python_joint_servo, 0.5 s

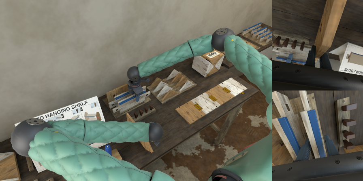R joints 91 23 -114 87 92 -66 -26, 829 -23 93, 0 0 -100, -100 0 0, 38. L joints 94 35 -130 133 -156 77 -61, 605 100 104, 64 -1 -76, 1 100 -1, 12. Torso joints 785. Base. Camera 97 416 1045, 59 -36 -72, -54 -84 -3
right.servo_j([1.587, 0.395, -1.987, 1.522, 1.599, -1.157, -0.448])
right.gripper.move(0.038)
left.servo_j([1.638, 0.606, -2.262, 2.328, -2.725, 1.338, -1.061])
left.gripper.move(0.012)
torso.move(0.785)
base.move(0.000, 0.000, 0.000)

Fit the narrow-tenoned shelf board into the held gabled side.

right.servo_j([1.586, 0.394, -1.990, 1.519, 1.603, -1.156, -0.451])
right.gripper.move(0.003)
left.servo_j([1.638, 0.606, -2.263, 2.328, -2.727, 1.339, -1.061])
left.gripper.move(0.000)
